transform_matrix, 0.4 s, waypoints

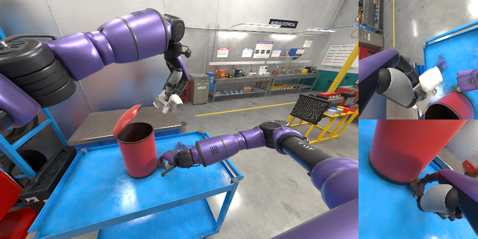R 717 -121 968, 7 4 -100, 98 20 8, 0, tips 57 136 165, 50 192 212, 9 70 112, -17 65 103, -38 66 96. L 805 -163 1515, 8 43 -90, -56 76 32, 3, tips 27 -63 217, 36 -94 219, 6 -91 219, -22 -88 213, -48 -91 191. Camera 121 -26 1753, 84 -24 -49, -28 -96 0
right matrix: -0.199 0.977 0.071 0.717 0.980 0.197 0.038 -0.121 0.023 0.077 -0.997 0.968; gripper: 0.000; thumb: 0.057 0.136 0.165; index: 0.050 0.192 0.212; middle: 0.009 0.070 0.112; ring: -0.017 0.065 0.103; little: -0.038 0.066 0.096
left matrix: -0.825 -0.560 0.076 0.805 -0.479 0.764 0.431 -0.163 -0.299 0.320 -0.899 1.515; gripper: 0.003; thumb: 0.027 -0.063 0.217; index: 0.036 -0.094 0.219; middle: 0.006 -0.091 0.219; ring: -0.022 -0.088 0.213; little: -0.048 -0.091 0.191

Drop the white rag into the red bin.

right matrix: -0.201 0.979 0.001 0.716 0.979 0.201 -0.001 -0.124 -0.001 0.001 -1.000 0.952; index: 0.052 0.193 0.212; little: -0.038 0.066 0.095
left matrix: -0.826 -0.559 0.074 0.807 -0.479 0.764 0.432 -0.162 -0.298 0.321 -0.899 1.514; gripper: 0.000; thumb: 0.029 -0.090 0.208; index: 0.035 -0.079 0.213; middle: 0.007 -0.083 0.215; little: -0.048 -0.092 0.191
